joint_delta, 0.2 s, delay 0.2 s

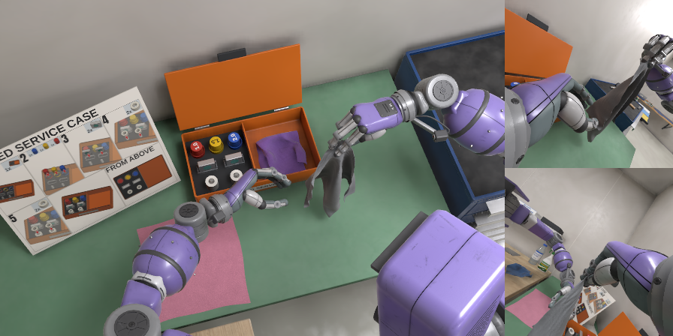R joints 84 53 -54 99 148 -55 -64, 451 -61 350, 0 74 -67, 0 67 74, 0, tips 13 42 126, 24 48 125, 7 53 126, -10 43 56. L joints 107 53 -116 97 10 35 138, 459 51 198, -42 -83 -36, -88 48 -8, 30, tips 15 -25 124, 21 -69 125, 4 -69 125, -12 -70 121. Torso joints 493. Base. Camera 69 255 1300, 39 -13 -91, -38 -93 -3

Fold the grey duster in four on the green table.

Rt504522492i497492497m499491496r500500500 L500500500500500500500501t500500500i500500500m500500500r500500500 B500500500
